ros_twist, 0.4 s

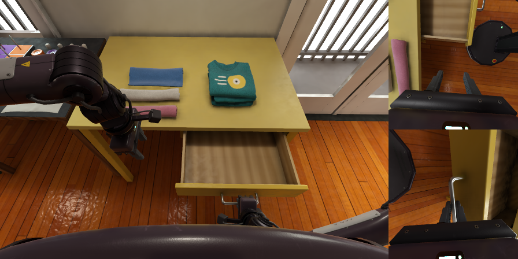R 277 -167 699, 54 -1 -84, 84 -1 54, 11. L 387 158 932, 7 -11 -99, -100 1 -7, 50. Base. Head 0 56. Camera 125 0 1416, 56 0 -83, 0 -100 0

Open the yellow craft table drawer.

right_twist: {linear: {x: -0.026, y: 0.001, z: 0.000}, angular: {x: 0.00, y: 0.00, z: 0.00}}
right_gripper: {position: 0.000}
left_twist: {linear: {x: 0.000, y: 0.000, z: 0.000}, angular: {x: 0.00, y: 0.00, z: 0.00}}
left_gripper: {position: 0.050}
cmd_vel: {linear: {x: 0.000, y: 0.000}, angular: {z: 0.000}}
head: {pan: 0.00, tilt: 0.00}
